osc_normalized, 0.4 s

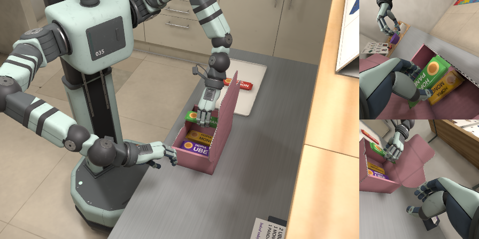R 599 -134 988, 17 40 -90, 33 84 43, 30, tips 13 18 104, 18 60 105, 3 60 105, -10 61 102. L 504 119 931, 0 0 -100, -45 89 0, 39, tips 12 -13 104, 18 -65 105, 3 -65 105, -10 -65 102. Base. Camera 1127 -528 1779, -55 47 -69, 66 75 -1

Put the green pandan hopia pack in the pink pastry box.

[0.000, 0.000, 0.000, 0.000, 0.000, 0.000, 0.26, 0.000, 0.000, 0.000, 0.000, 0.000, 0.000, 0.000, 0.000, 0.000, 0.000, 0.000, 0.000, 0.042, 0.016, -0.282, -0.008, -0.006, -0.063, 0.38, 0.000, 0.000, 0.000, 0.000, 0.000, 0.000, 0.000, 0.000, 0.000, 0.000, 0.000, 0.000, 0.000, 0.000, 0.000]
